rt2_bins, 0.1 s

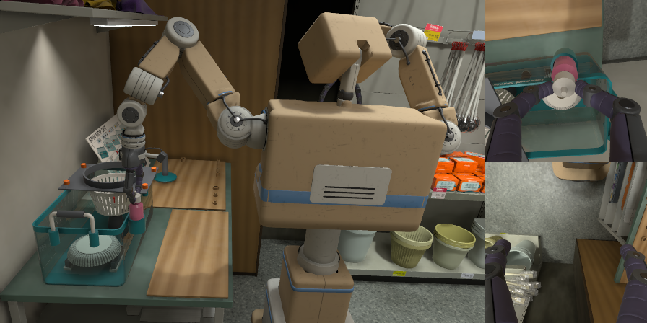R 390 -119 473, 0 0 -100, 0 100 0, 126, tips 0 -74 146, 0 74 147. L 1 546 254, 1 2 -100, -100 9 -1, 19, tips 0 16 145, 0 -20 145. Base. Camera -864 329 711, 93 -8 -37, -5 -100 7

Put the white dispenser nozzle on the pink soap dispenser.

0 128 128 128 128 128 128 0 128 128 128 128 128 128 128 128 128 129 130 86 245 128 128 128 128 128 128 128 128 128
